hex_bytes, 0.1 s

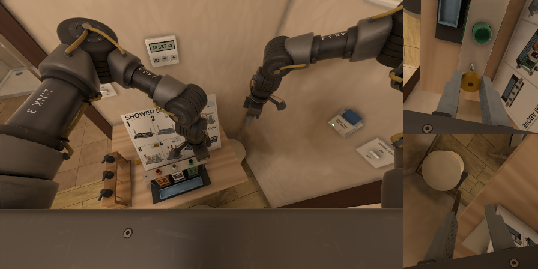R 215 485 405, 0 100 0, -35 0 -94, 36. L 2 526 252, 15 99 5, -32 0 95, 24. Base. Head 0 56. Camera 1497, 0 83 56, 100 0 0

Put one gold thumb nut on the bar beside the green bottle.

800800800800800800AC680A802849800800800FF3800800800800800
